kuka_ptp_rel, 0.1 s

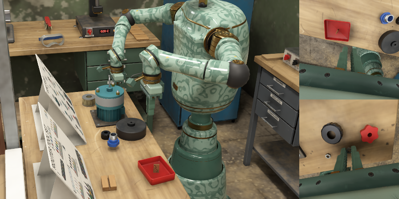R joints 79 50 -107 113 91 -81 92, 379 -225 26, 0 0 -100, 1 -100 0, 12. L joints 102 76 -93 114 131 -115 78, 393 385 241, 0 0 -100, 3 -100 0, 10. Torso joints 399. Base. Camera 822 1706 979, -27 -85 -45, -96 29 4

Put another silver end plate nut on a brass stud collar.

R: PTP_REL {A1 0.32, A2 0.06, A3 0.05, A4 0.31, A5 0.37, A6 -0.33, A7 0.23}
R: GRIP(0.0)
L: GRIP(9.8)
